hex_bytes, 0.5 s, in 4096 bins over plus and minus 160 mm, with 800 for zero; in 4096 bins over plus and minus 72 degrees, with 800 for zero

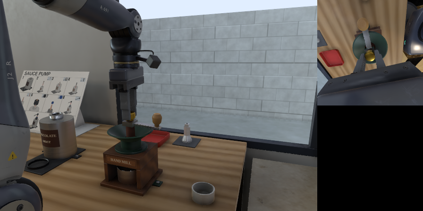R -81 164 600, 0 100 0, -30 0 -95, 28. Camera 1157, -1 23 97, 100 2 0

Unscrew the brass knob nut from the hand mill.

8008008007FC801197D2D
